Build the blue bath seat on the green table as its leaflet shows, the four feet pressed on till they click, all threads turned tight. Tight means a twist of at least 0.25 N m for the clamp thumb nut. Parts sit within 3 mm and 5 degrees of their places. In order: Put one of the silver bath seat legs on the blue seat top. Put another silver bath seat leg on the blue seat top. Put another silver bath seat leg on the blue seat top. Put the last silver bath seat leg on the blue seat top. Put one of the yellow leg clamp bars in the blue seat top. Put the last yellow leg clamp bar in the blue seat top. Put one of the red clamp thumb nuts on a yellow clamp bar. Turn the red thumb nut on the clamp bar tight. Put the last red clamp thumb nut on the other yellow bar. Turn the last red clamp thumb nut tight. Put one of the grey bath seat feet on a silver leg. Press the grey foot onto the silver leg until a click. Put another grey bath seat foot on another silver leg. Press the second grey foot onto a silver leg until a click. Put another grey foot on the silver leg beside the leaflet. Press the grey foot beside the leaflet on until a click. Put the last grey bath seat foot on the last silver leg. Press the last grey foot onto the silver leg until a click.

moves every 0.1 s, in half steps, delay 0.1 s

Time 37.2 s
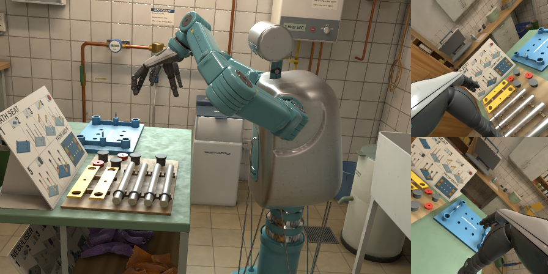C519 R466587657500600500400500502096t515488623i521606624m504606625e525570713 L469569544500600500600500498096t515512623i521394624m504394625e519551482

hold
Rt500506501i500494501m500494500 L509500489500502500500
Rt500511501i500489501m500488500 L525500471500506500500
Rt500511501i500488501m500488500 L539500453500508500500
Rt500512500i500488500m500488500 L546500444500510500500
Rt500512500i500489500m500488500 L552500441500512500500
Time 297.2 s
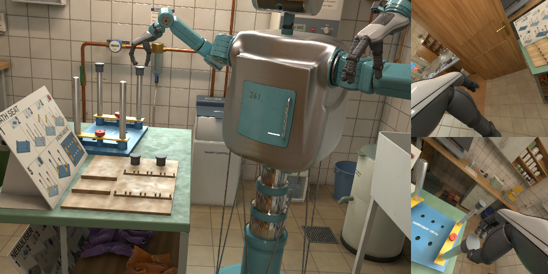C519 R436571688501600501405500530039t514519625i522573625m504573626e519562696 L590534469500600500581501559096t515512623i521394624m504394625e658540484

R519512494e502534490
R509518498e495538488
R503520500e491536487
R501522501e485538484
R501524501i499501500e485538484
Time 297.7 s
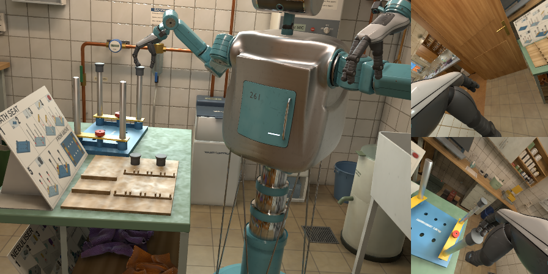C519 R440574687499600501405498530049t515515625i522578625m504579625e518572693 L590534469499600500581501559096t515512623i521394624m504394625e658540484

R500510500m500499500e485516492
R497494503e482494501
R486490505
R476490509
R474498507
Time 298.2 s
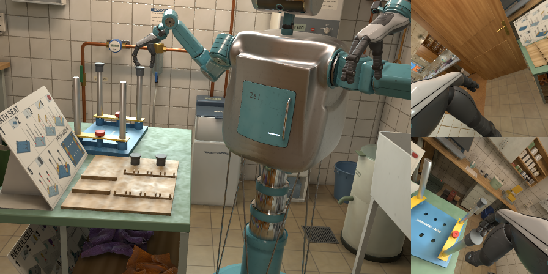C519 R437572688501600501405500530050t515514625i521579625m504579625e513572693 L590534469499600500581501559096t515512623i521394624m504394625e657540484

R476510506
R486524505
R496530501
R500522500
R500508500
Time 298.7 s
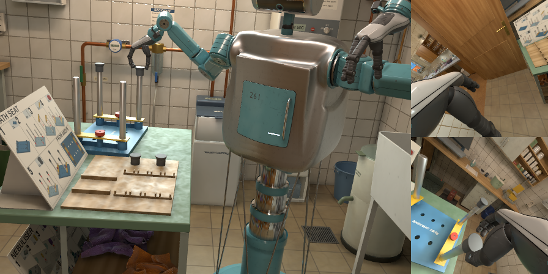C519 R434577688501600501405501530049t515514625i521579625m504579625e513573692 L590534469500600500581501559096t515512623i521394624m504394625e657540484

hold
hold
Rt500503500i500497500m500498500
Rt500505500i500495500m500495500
Rt500505500
Rt500505500i500495500m500495500
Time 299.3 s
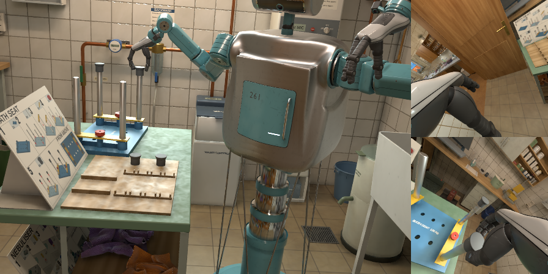C519 R434578688501600501405500530043t515517625i521575625m504575625e513573692 L590534469500600500581501559096t515512623i521394624m504394625e657540484

Rt500505500i500495500m500496500
Rt500505500i500495500m500496500
Rt500500499i500495500m500496500
Rt500504499i500498500m500499500
Rt501510498i500495499m500499499
Rt501517497i500492498m500497499
Rt501518496i500491497m500496498
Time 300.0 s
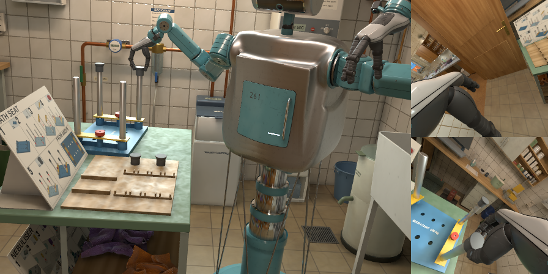C519 R434578688501600501405501530034t515521624i521570626m504571625e513573692 L590534469500600500581501559096t515512623i521394624m504394625e657540484

R500496500i500490497m500495498
R500494500m500495499
R500492500
R500490500
hold
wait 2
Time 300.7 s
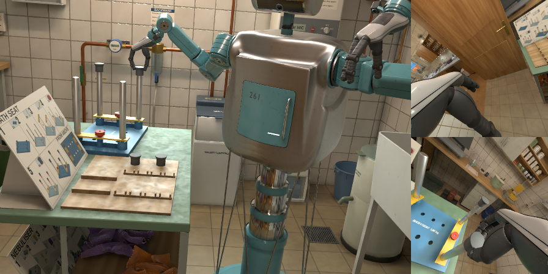C519 R434577689501600501405501530034t515522625i522570625m504570625e513573692 L590534469500600500581501559096t515512623i521394624m504394625e657540484

Rt501508499i500495499m500497499
Rt499500500i500499500m500499500
Rt500499500i500501500m500501500
R501490499t500499500i500502500m500502500
R500476497t500499500i500502500m500502500
R499462496t500499500i500502500m500502500
R497452479500498500500t500493500i500507500m500508500e467476503
R492450456500494500500t500494500e467464506
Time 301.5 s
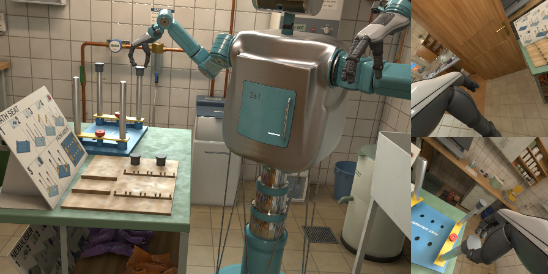C519 R434571688500600501404500530040t515519625i522574626m504574626e509569693 L590534469500600500581501559096t515512623i521394624m504394625e657540484

R489456426500490500500i499505500e470452509
R488466405499484499500e474442510
R492480393499480499500e473446506
R495494388500476500500e470456500
R499504387500474500500e465474494
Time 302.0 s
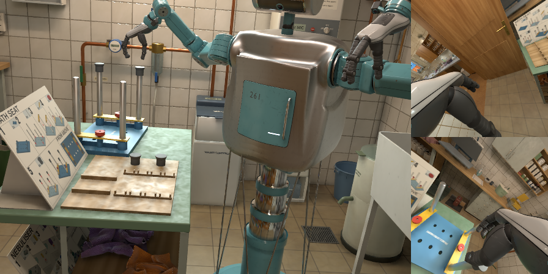C519 R431562665501600501401501517052t515514625i521580626m504581626e502556695 L590534469500600500581501559096t515512623i521394624m504394625e658540484

R502510387497472500500
R506514388497472500500
R506518388500472500500
R506520388500470500500
R507522390497468500500e444488475
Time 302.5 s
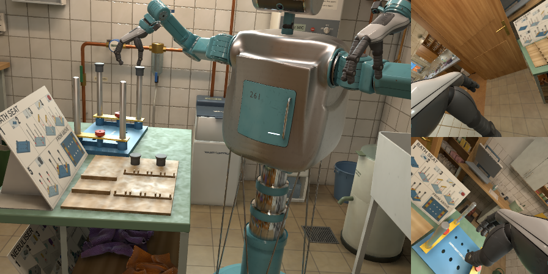C519 R432566636500600502400501492052t515514625i521580626m504581626e489551691 L590534469500600500581501559096t515512623i521394624m504394625e658540485

R509524391497470500500e440488471
R509526391497470500500e439484466
R510532393499468501500e443482465
R514542397500466500500
R517556406499466499500
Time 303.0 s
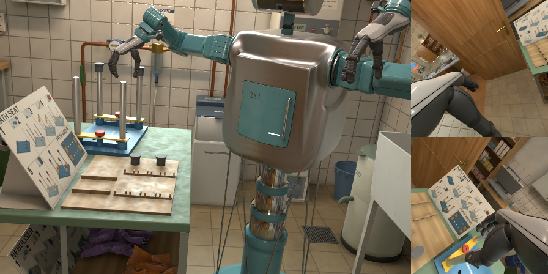C519 R434574604500600501408501461052t515514625i521580626m504581626e474547682 L590534469500600500581501559096t515512623i521394624m504394625e657540484

R516568414497468500500
R519580429499468501500
R522590444499470501500
R524600464497472500500
R526606481497474500500
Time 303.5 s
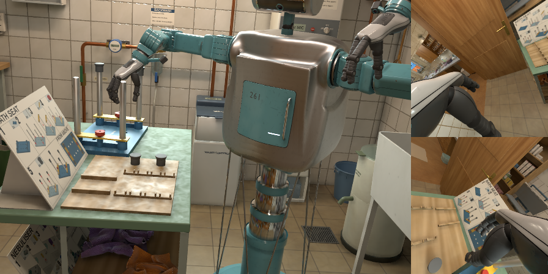C519 R439596587501600501422501437052t515514625i521580626m504581626e467545675 L590534469500600500581501559096t515512623i521394624m504394625e657540484

R524610500499478501500
R522610512499482501500
R520602522499486501500e504510504 Le499500501
R519590526500490500500
R515572525500492500500
